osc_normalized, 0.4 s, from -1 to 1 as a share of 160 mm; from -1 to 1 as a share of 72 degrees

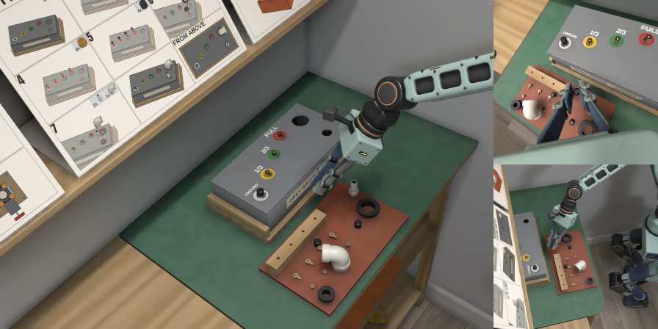R 549 217 919, 26 46 -85, 88 -48 0, 15. Base. Camera -160 704 1871, 64 -28 -71, -49 -87 -10

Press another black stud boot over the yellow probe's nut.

[0.483, 0.308, 0.133, -0.002, 0.004, -0.385, 0.99, 0.000, 0.000, 0.000]
